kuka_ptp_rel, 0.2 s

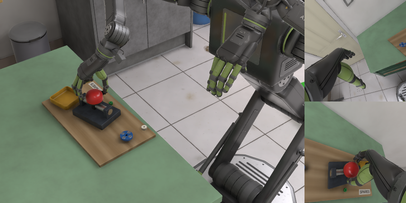R joints 109 59 -116 116 -123 71 -93, 498 -282 931, 0 1 -100, 93 -37 0, 66, tips 15 6 124, 24 87 125, 6 87 125, -10 41 62, -22 40 57. L joints 125 54 -77 122 95 -100 68, 378 188 1184, 0 0 -100, -100 0 0, 96, tips 15 12 123, 21 -106 124, 4 -106 125, -13 -107 122, -28 -104 102. Torso joints 382. Base. Camera 1082 761 1847, -48 -60 -63, -76 65 -3

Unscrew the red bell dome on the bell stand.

R: PTP_REL {A1 -1.08, A2 -8.33, A3 0.80, A4 -4.73, A5 5.39, A6 14.59, A7 22.18}
R: GRIP(66.0)
R: SET_ring({ring_x 0.1, ring_y 0.0, ring_z 1.1})
R: SET_little({little_x -0.2, little_y 0.4, little_z 0.9})
L: PTP_REL {A1 0.03, A2 0.01, A3 0.02, A4 0.12, A5 0.04, A6 -0.02, A7 0.10}
